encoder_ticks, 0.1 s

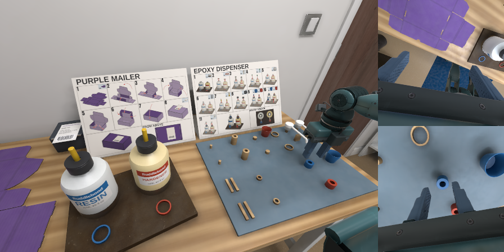R joints 117 91 -124 91 90 -83 14, 362 -559 68, 0 1 -100, -25 -97 -1, 40. L joints -19 131 35 70 125 -111 15, 412 442 423, 0 0 -100, 16 -99 0, 110. Torso joints 343. Base. Head -19 36. Camera 112 -28 486, 76 -26 -59, -32 -95 0
3381,3087,635,3082,3067,1107,2213,40,1831,3543,2448,2839,3470,788,2221,110,343,0,0,2048,1834,2463

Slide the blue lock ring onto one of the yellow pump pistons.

3362,3086,624,3080,3066,1135,2210,40,1830,3544,2448,2839,3470,788,2221,110,343,0,0,2048,1836,2463
